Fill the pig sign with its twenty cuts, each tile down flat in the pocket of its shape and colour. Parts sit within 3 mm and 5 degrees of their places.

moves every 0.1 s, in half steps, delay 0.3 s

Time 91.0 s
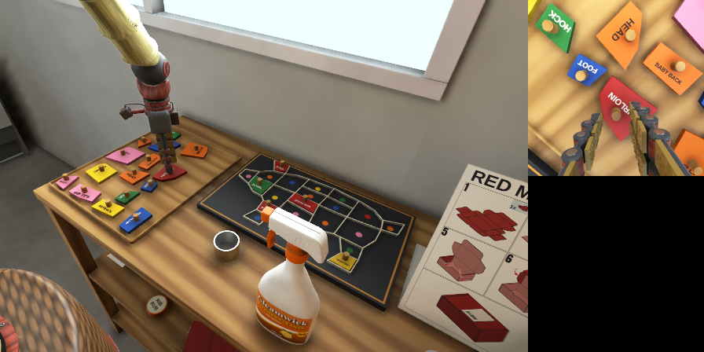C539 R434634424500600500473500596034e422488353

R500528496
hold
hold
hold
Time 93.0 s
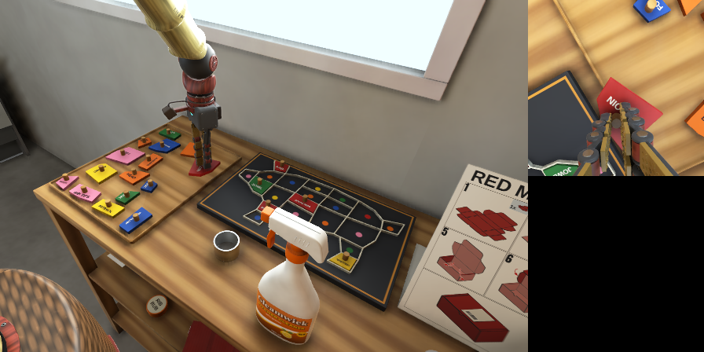C539 R465626417499600500446500584010e437484346

R627498464501460497500
R625496465501460497500
R625494465501460497500
R624496463499460498500
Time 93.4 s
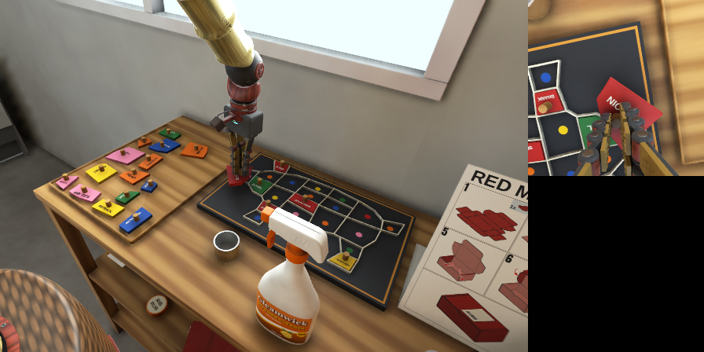C539 R491626410499600500424500565010e450486342

R624496463499460498500
R624498463499458498500
R625498465501458497500
R625496465501460497500
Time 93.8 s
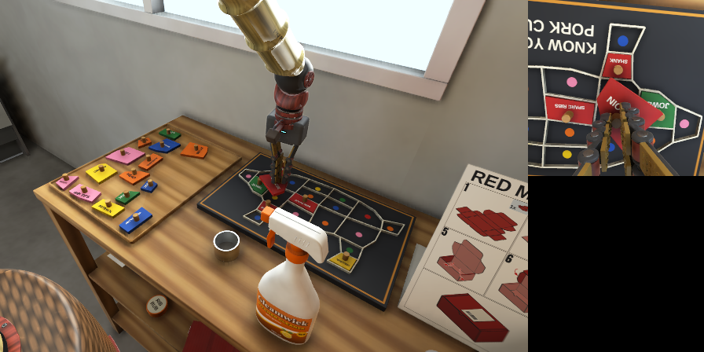C539 R518626403499600500409499540010e464491339

R624496463501460497500
R624496463501460497500
R622498464499462498500
R609502468498468496500
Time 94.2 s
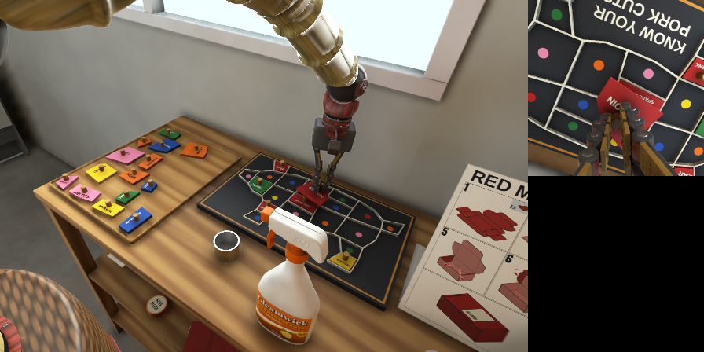C539 R544626397499600500401499512010e477500336

R589510473501474497500
R559518481501482497500
R534524488501490497500
R513526494
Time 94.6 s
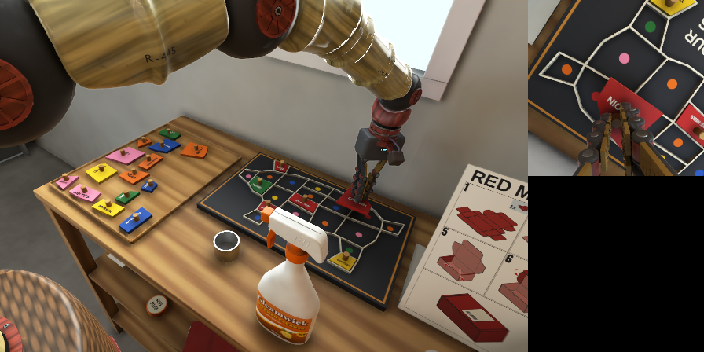C539 R569627390499600499401499486010e490513333

R502520499
hold
R496500500
hold
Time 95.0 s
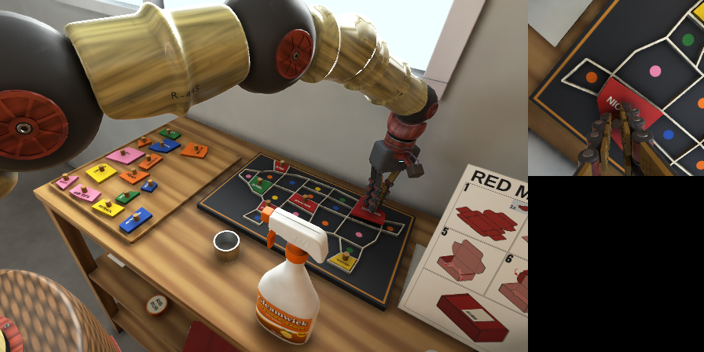C539 R576633388500600500402500480010e496522332

hold
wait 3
R496496500
hold
hold
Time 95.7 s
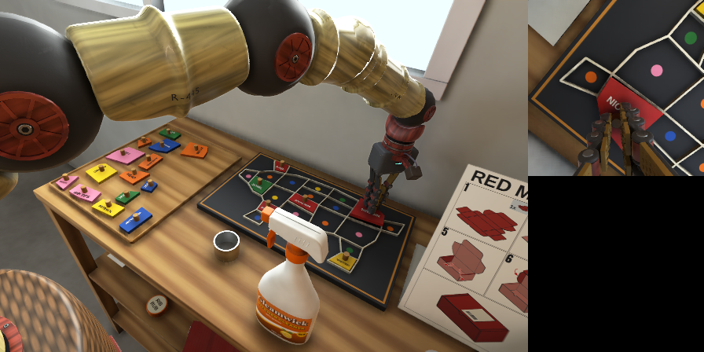C539 R576634389500600500402500480010e496523332

R496496497
hold
R496498497
R499502498500504500500
R499506498500506500500
R497508499
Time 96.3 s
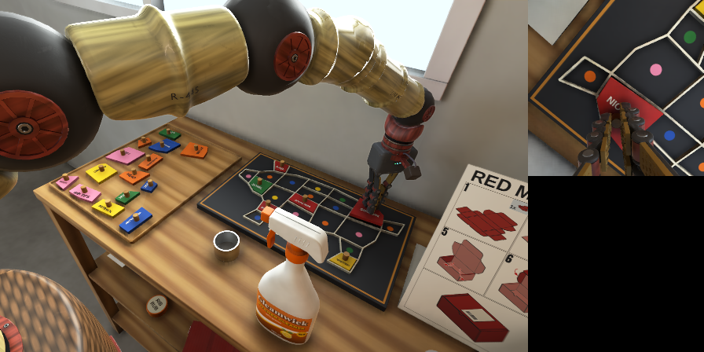C539 R575634389500600500402500480010e496523332

R496508497
R496508497
R496506497
hold
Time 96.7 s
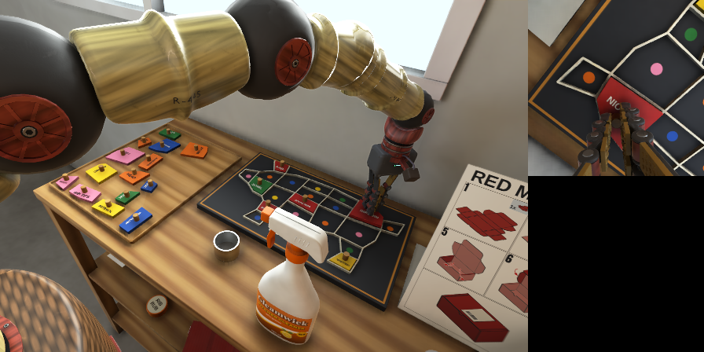C539 R576635389500600500402500483010e496524332

R497500499
hold
hold
R497500499500500500524
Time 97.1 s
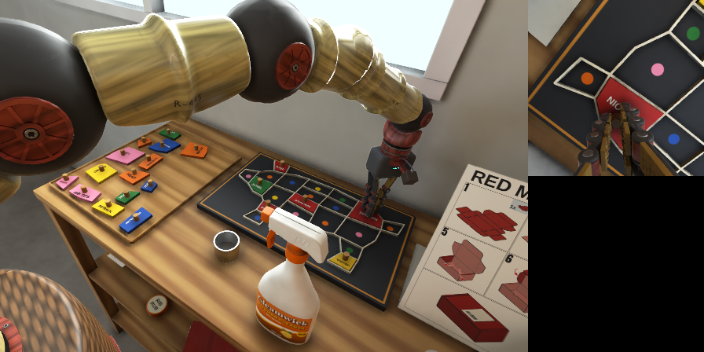C539 R576637389500600500402500483010e496525332

hold
R497498499
hold
hold
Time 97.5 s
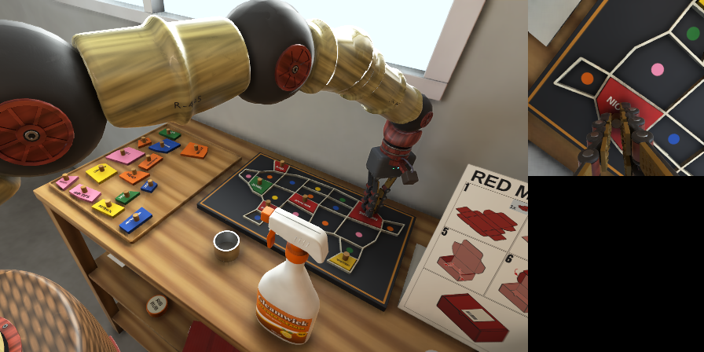C539 R576637389500600500402500483010e497526332

hold
hold
hold
hold
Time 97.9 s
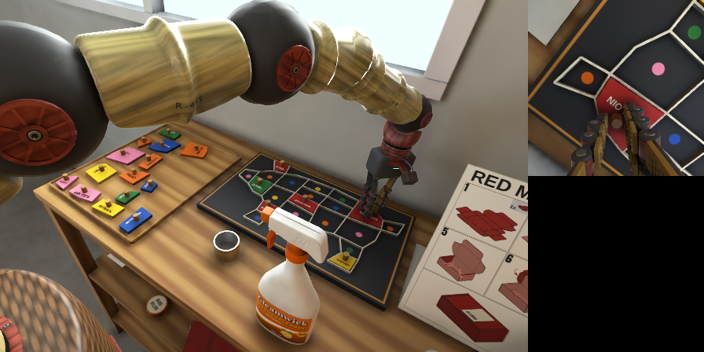C539 R576637389500600500402500483024e497526333

hold
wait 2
R496492497
R496484497
R497476499
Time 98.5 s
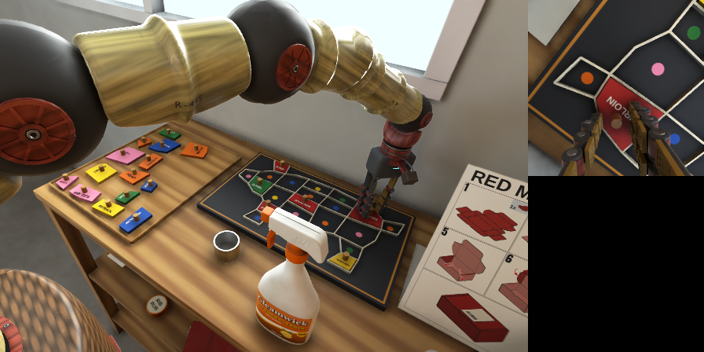C539 R576637389500600500402500483034e496526332

R492468502
R479464508
R458470520
R436478533
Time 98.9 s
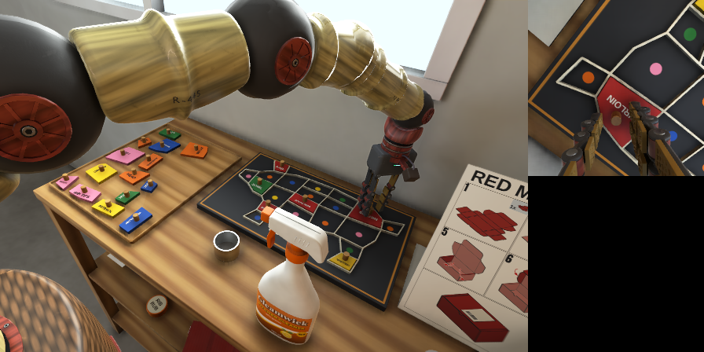C539 R576634389500600500402500483034e496524332

R410490549500498500500
R393494559
R384496564500498500500
R381496563
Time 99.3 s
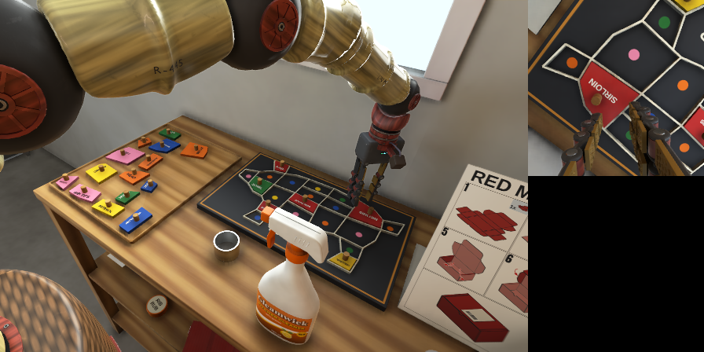C539 R566630394500600500402500483034e491516334

R383496562
R383496562501498502500
R386496563
R385496561501498502500
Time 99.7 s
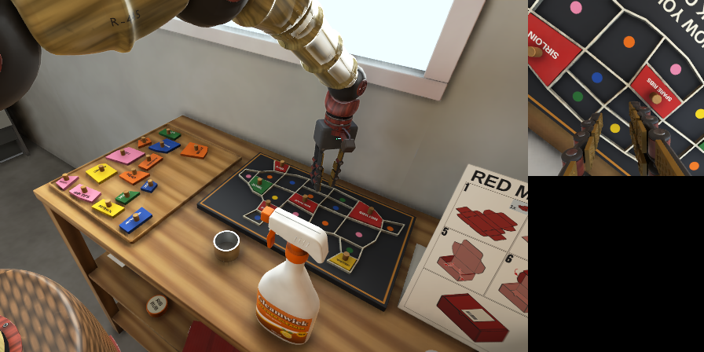C539 R542630407501600500402501482034e479508340

R385496561
R384496559501498502500
R385496561
R385496561501498502500
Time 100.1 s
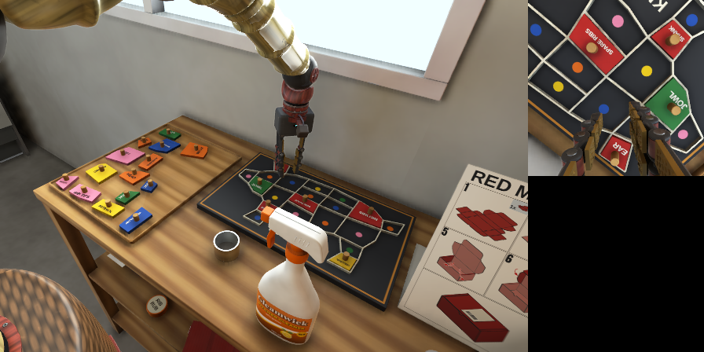C539 R518630420501600500402501480034e467503347

R383498562
R383496562501498502500
R385498561
R385498561501498502500
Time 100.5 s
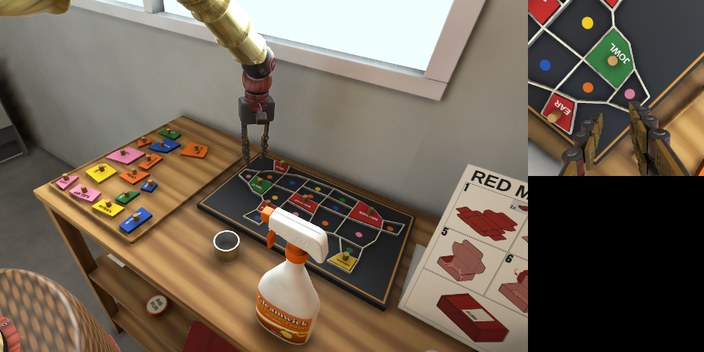C539 R493630434501600500402501479034e454501354

R385502561
R389508559
R400514551
R418514541501498502500
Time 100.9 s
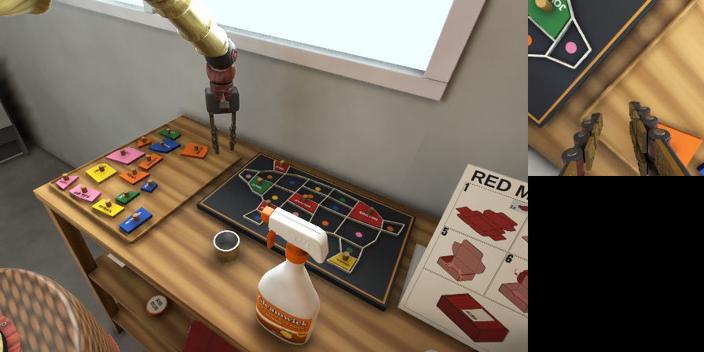C539 R469630447500600500402500478034e442503361

R445510528
R469506515
R486498504
hold
